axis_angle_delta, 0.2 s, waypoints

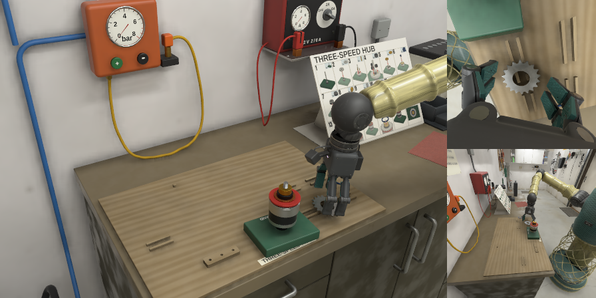R 554 -348 42, 7 3 -100, 61 -79 2, 93. Camera 251 450 654, 53 -68 -51, -78 -62 1

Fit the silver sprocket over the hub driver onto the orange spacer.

position: 0.0 0.0 -0.9; rotation: -0.28 0.20 0.94 2.4
